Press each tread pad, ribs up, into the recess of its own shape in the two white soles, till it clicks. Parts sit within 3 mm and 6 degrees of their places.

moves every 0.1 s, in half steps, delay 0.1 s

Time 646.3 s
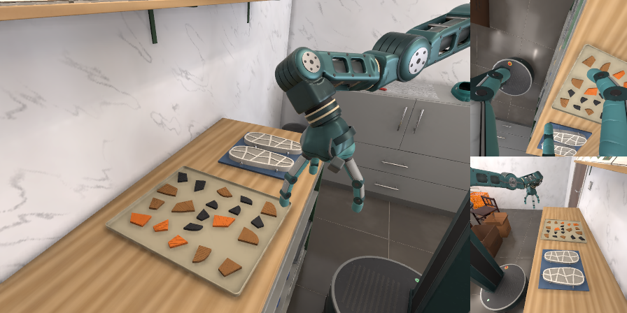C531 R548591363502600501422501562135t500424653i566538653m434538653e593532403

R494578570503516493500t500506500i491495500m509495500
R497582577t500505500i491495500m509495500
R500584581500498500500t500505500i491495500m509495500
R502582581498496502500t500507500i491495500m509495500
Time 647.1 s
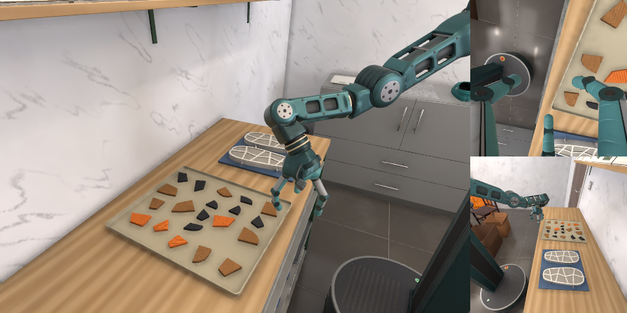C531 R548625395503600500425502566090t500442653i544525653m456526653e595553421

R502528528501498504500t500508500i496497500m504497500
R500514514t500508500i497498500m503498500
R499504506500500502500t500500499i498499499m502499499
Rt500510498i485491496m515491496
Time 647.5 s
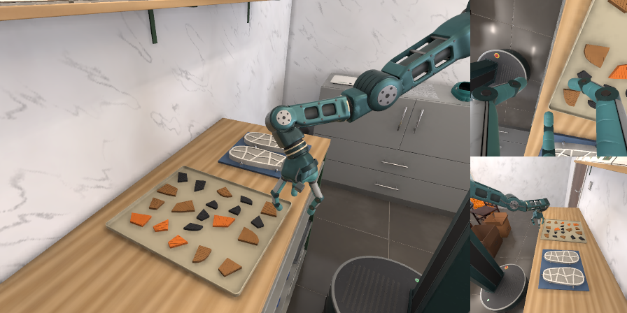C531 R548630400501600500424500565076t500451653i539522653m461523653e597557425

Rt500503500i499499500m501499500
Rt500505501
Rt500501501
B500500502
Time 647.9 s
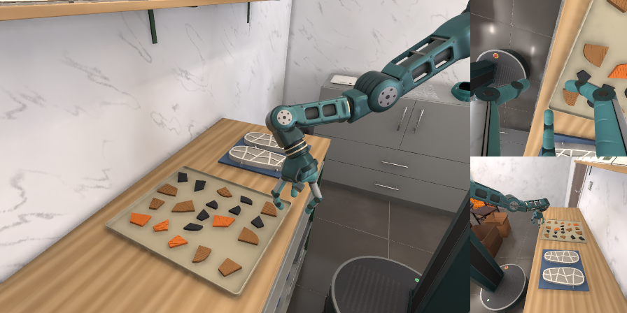C531 R548630400500600500424500565068t500456653i535520652m464521652e598558425

B500500507
B500500514
B500500522
R502500498 B500500529
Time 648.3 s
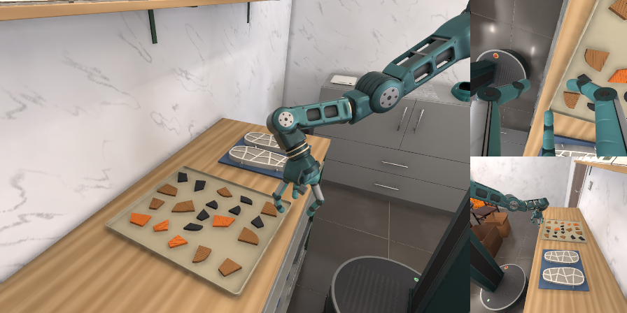C531 R549630397500600500422500563069t500457653i537521653m463521653e598558424

B500500535
B500500541
R500500498 B500500548
B500500554
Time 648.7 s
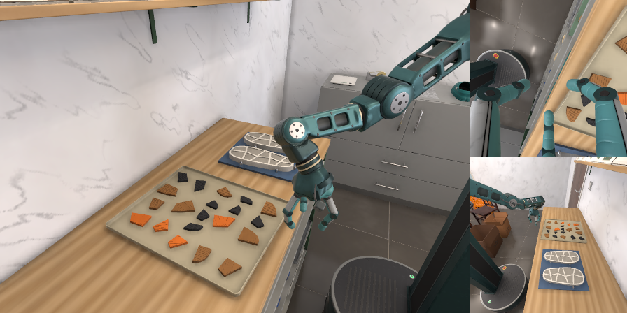C531 R554630382500600500416500554069t500457653i537521653m463521653e599558415

B500500559
B500500563
B500500568
R502500500500498500500 B500500572
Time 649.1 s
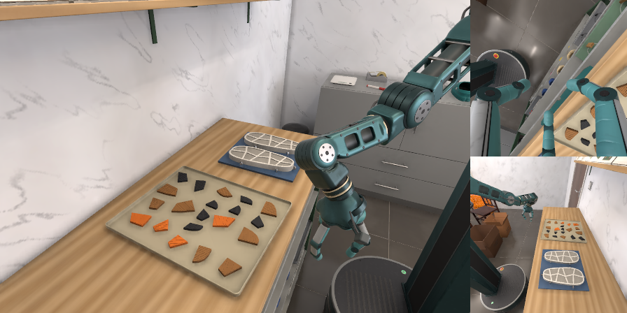C531 R564630359500600500407500538069t500457653i537521653m463521653e603558400

B500500576
B500500578
B500500581
R500500500 B500500583
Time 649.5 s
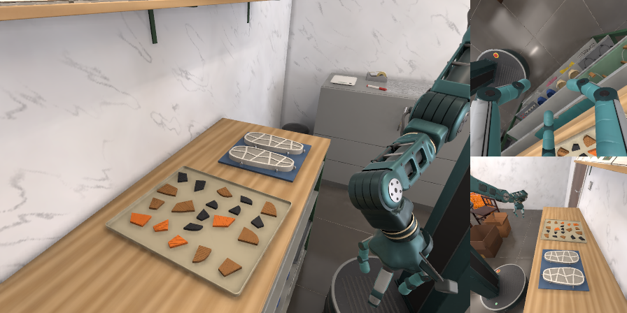C531 R584630333500600500401500515069t500457653i537521653m463521653e611558383

B500500584
B500500585
B500500585
B500500584
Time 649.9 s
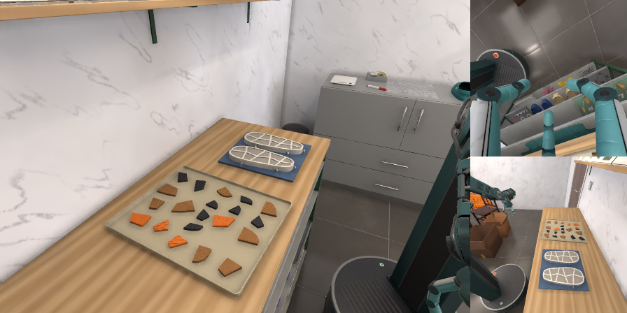C531 R611630311500600500401500489069t500457653i537521653m463521653e625558366

B500500583
B500500581
B500500578
R500500500 B500500576
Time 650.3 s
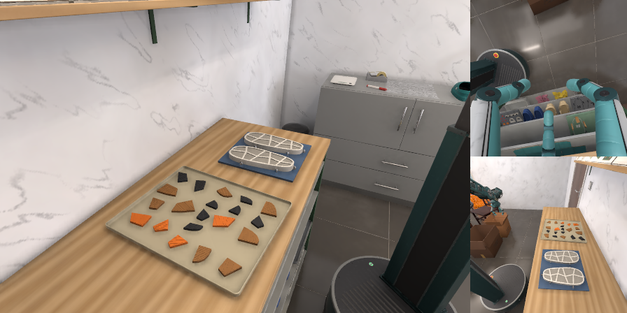C531 R643630297500600500406500465069t500457653i537521653m463521653e643558354

B500500572
B500500568
B500500563
B500500559
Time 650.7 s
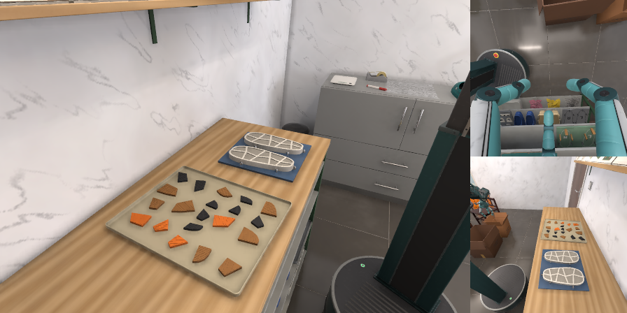C531 R672630292500600500416500446069t500457653i537521653m463521653e660558347

B500500553
R498500501 B500500547
B500500541
B500500535
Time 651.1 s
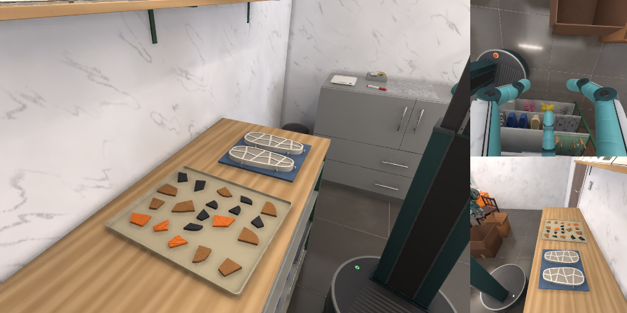C531 R693630292500600500425500433069t500457653i537521653m463521653e674558344

B500500528
R498500500 B500500522
B500500514
R498498498500502500500 B500500507
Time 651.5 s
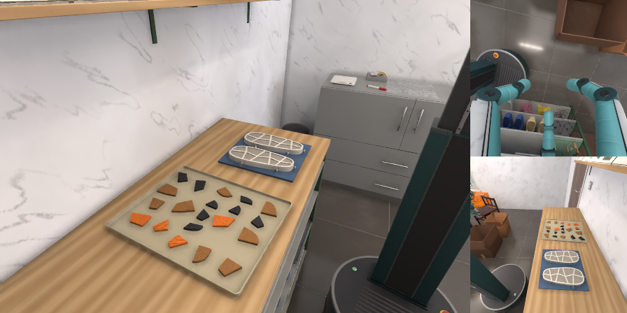C531 R704630293500600500431500428069t500457653i537521653m463521653e681558344

B505500502
R498500500 B518500500
B533500499
B545500499
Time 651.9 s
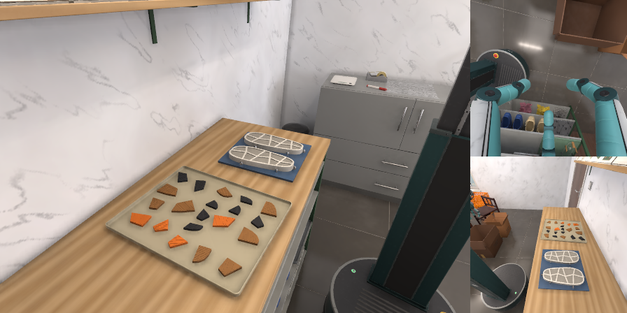C531 R703630290499600499431499428069t500457653i537521653m463521653e681558341

B551500499
B549500499
B540500500
B525500500
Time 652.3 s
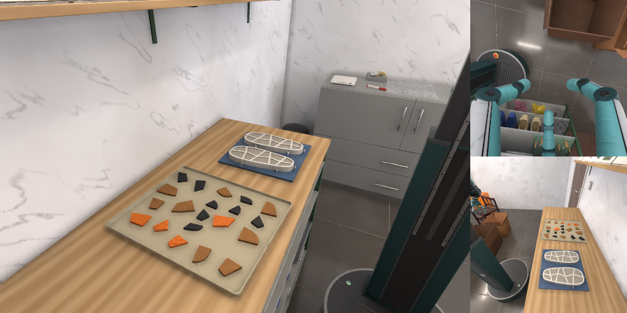C531 R688631271500600501431501428069t500457653i537521653m463521653e668558325

B510500499
B503500494
B503500485
B507500475
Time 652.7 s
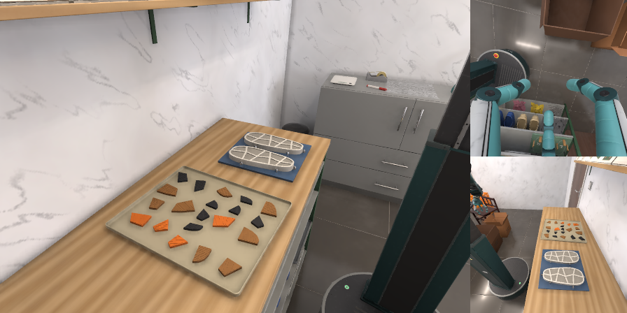C531 R685630268500600500430500429069t500457653i537521653m463521653e664558319

R492502493 B510500466
B513499457
B516499449
B518499443
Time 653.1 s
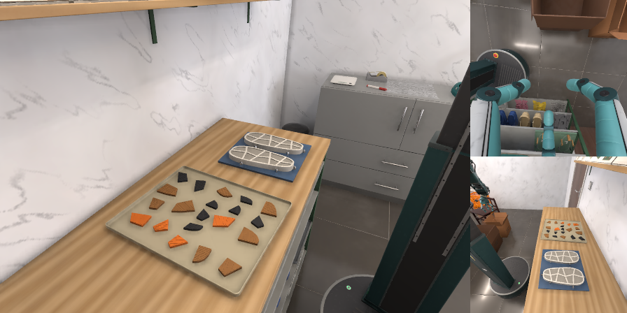C531 R666631262500600500422500437069t500457653i537521653m463521653e653558316

B519499437
R498500501 B521499431
B523498426
B524498421
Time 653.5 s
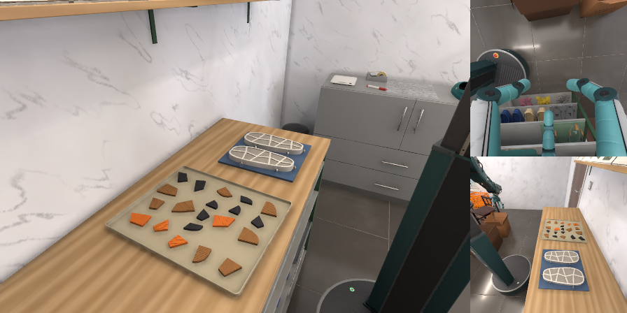C531 R633630259500600500412500453069t500457653i537521653m463521653e631558314

R496500500 B524498421
B525498420
B525498420
B524498421
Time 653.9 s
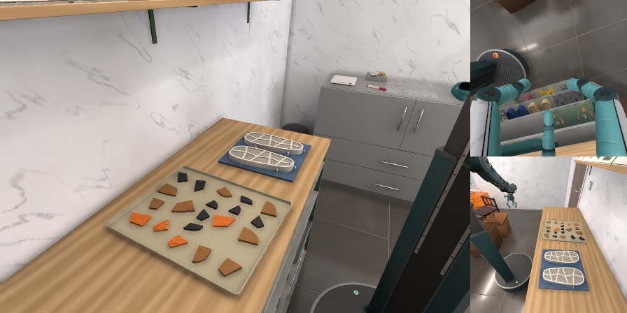C531 R590630263500600500403500476069t500457653i537521653m463521653e603558317

B523498423
B523498426
B522498430
R502500501 B520498435
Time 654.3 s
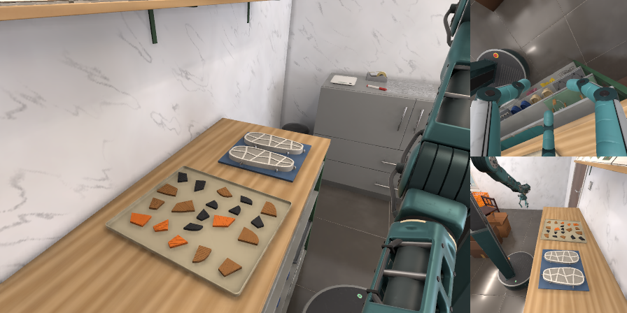C531 R553630277500600500400500499069t500457653i537521653m463521653e577558327

B518499442
B516499449
R503498499 B514499455
B511499463
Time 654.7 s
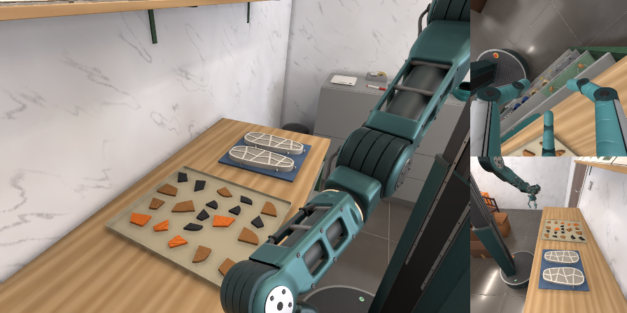C531 R528630292500600500401500516069t500457653i537521653m463521653e559558338

R503500499 B508499473
B505499482
B503499491
R503498497
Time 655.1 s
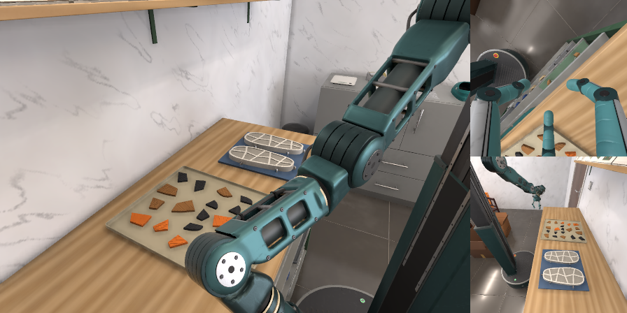C531 R518630300500600500403500524069t500457653i537521653m463521653e551558344

hold
hold
hold
B500500500
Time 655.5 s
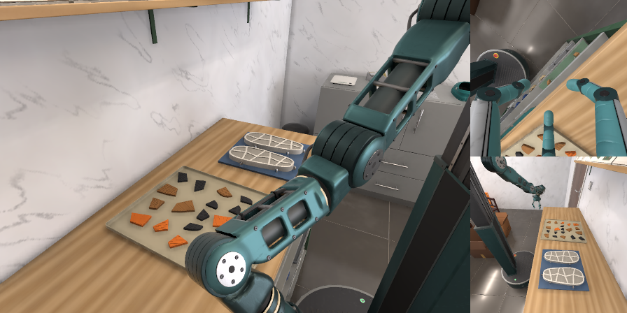C531 R518630300500600500403500524069t500457653i537521653m463521653e551558345

E488496
E463486
E429473
E399461
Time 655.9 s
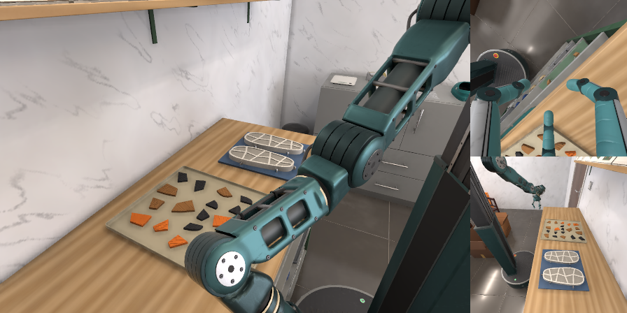C531 R518630300500600500403500524069t500457653i537521653m463521653e551558345

E381454
E379454
E395460
E426472
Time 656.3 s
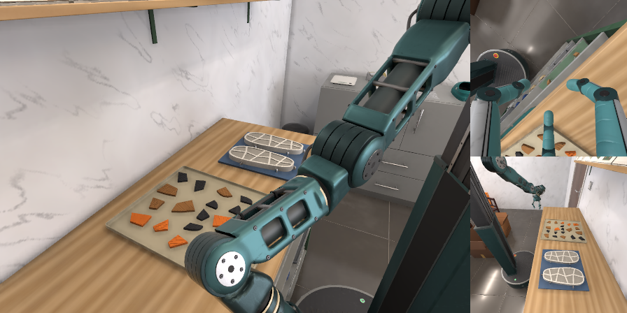C531 R518630300500600500403500524069t500457653i537521653m463521653e551558345

hold
hold
hold
hold
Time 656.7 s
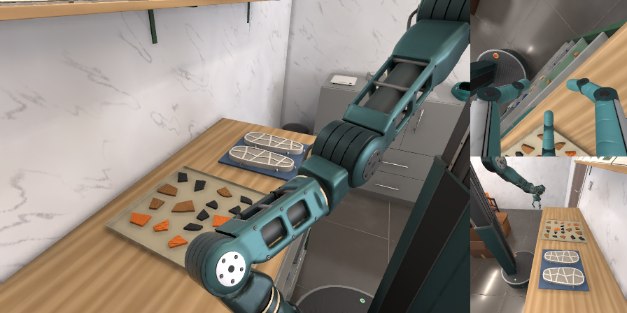C531 R518630300500600500403500524069t500457653i537521653m463521653e551558345

hold
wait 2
R498500519499514494500
R493502541500528487500
R486502569500544478500
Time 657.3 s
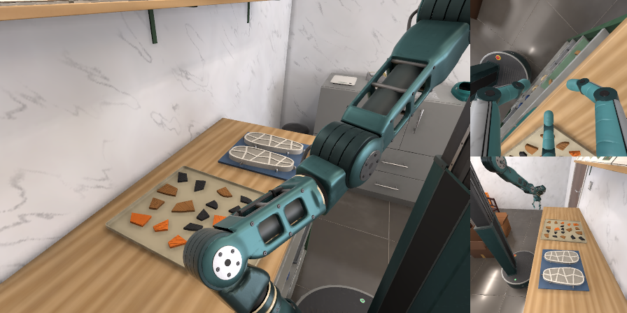C531 R518630302503600500405503530069t500457653i537521653m463521653e551559346

R482502586500556473500
R481502600500562473500
R485502607499564474500
R487502611498564477500
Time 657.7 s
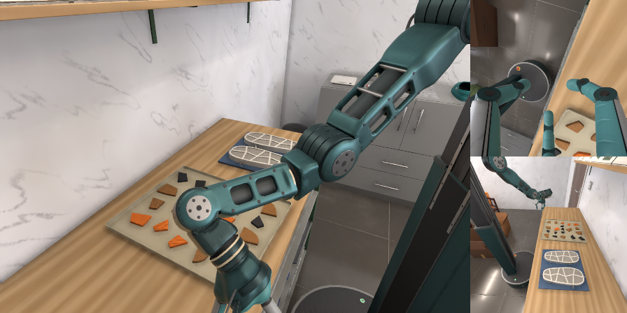C531 R514631321521598495428519566069t500457653i537521653m463521653e549567361

R487502615498562481500
R487500617499558485500
R488500619499554489500
R492500622499550494500
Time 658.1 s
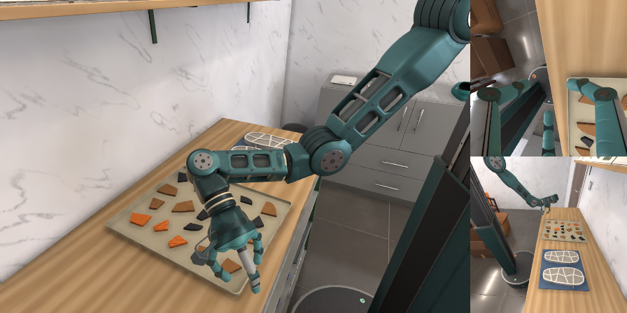C531 R512631346529594481468528590069t500457653i537521653m463521653e554577380

R495500622502546499500
R497500623505542502500
R497500623507540505500
R500502624510536511500
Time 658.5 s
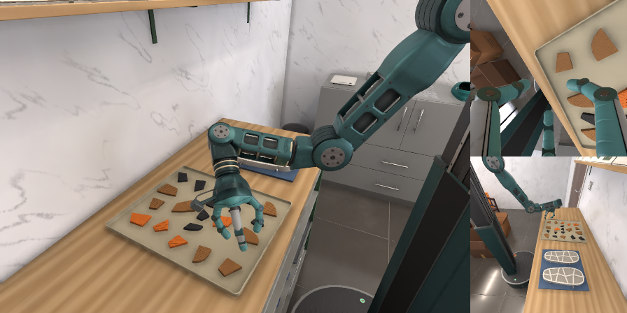C531 R510630373521594473501527596069t500457653i537521653m463521653e563583394

R503502625511532514500
R506504624513526518500
R506506624515522522500
R509510620517520525500
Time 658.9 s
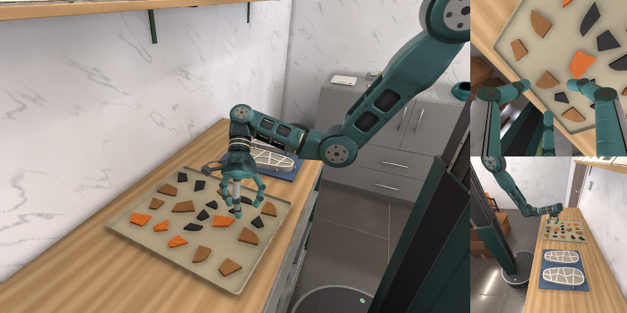C531 R511631400503597477520522596069t500457653i537521653m463521653e571586403

R509516620517518530500
R512522612515518531500
R510526599513520532500
R508526576510520526500
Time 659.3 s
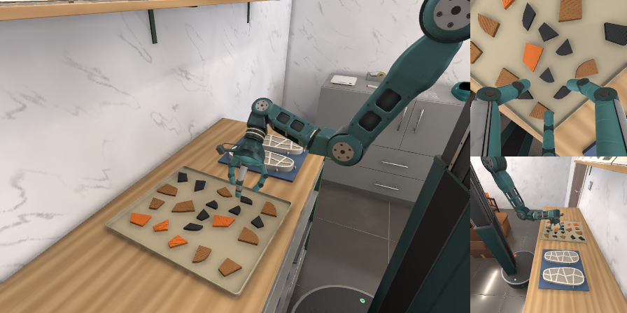C531 R512635426479597488530518594069t500457653i537521653m463521653e580588408

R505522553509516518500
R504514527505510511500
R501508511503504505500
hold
